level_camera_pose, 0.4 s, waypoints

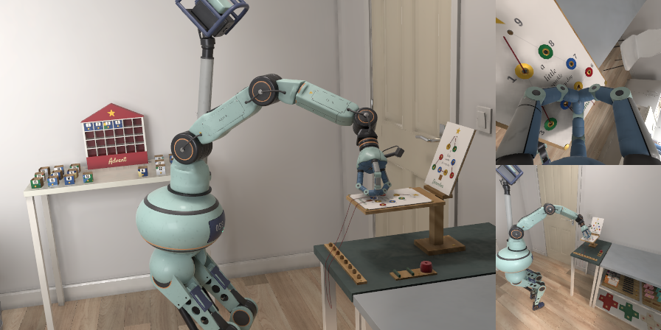R 346 520 1658, -1 75 -66, -85 -35 -39, 0, tips 0 -6 132, 6 3 132, -6 3 132. Base. Camera 1517, -2 24 97, 100 7 0
R587630665499575434415465461000t500500500i500500500m500500500 B500500500

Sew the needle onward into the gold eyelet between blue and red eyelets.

R587630665499575434415465461004t500495500i504502500m496502500
